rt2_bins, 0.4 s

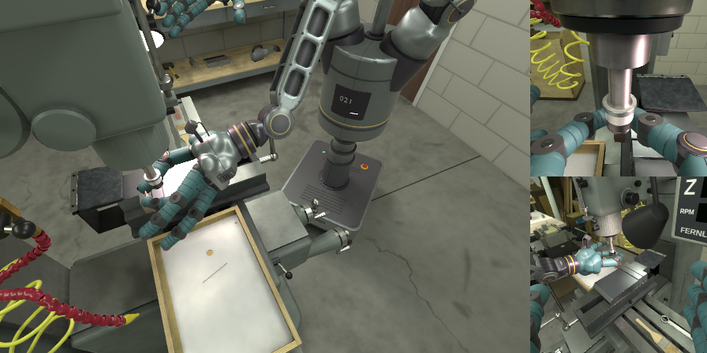R 538 -412 1366, 92 26 -28, 23 -96 -13, 202, tips 0 -119 232, 37 116 235, 0 116 235, -37 116 235. L 999 -262 1157, 78 -56 -28, -58 -82 0, 15, tips 0 24 231, 37 -124 232, 0 -19 235, -37 -125 232. Camera 1185 169 1671, -54 -32 -77, -49 87 -2

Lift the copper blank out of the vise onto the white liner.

0 128 128 128 128 128 128 0 128 128 128 128 128 128 128 128 128 128 128 128 115 139 125 128 128 128 255 128 128 128 128 128 128 128 128 128 128 128 128
